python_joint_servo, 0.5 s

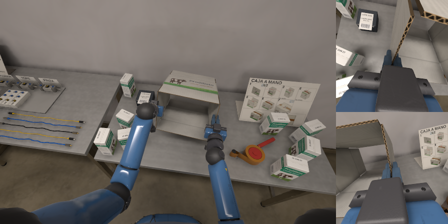R joints -4 -11 107 -54 -20 54, 582 -242 265, 97 -21 -11, -21 -98 0, 8. L joints -17 15 101 -4 -73 5, 644 54 264, 67 -15 -73, -21 -98 0, 7. Torso joints 776. Base. Head 0 52. Camera 106 0 916, 62 0 -78, 0 -100 0
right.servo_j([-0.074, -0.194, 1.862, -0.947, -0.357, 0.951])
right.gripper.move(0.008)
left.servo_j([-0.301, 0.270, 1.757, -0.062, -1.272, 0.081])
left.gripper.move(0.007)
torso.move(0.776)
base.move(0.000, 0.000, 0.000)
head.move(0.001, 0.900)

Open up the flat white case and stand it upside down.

right.servo_j([-0.040, -0.177, 2.023, -0.677, -0.428, 0.649])
right.gripper.move(0.000)
left.servo_j([-0.319, 0.370, 1.838, -0.076, -1.466, 0.086])
left.gripper.move(0.000)
